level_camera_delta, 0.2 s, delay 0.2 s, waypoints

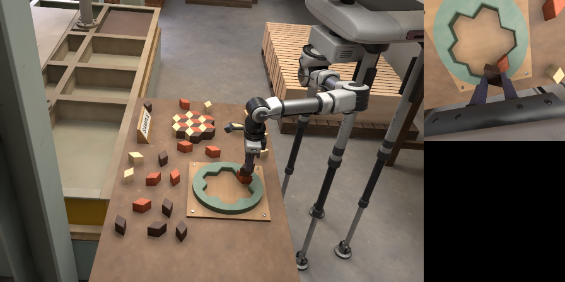R 205 907 1104, 0 100 0, 2 0 100, 30. Base. Camera 1020, 5 59 80, 100 -9 0

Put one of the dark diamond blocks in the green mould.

R500510491500497500471 B500500500
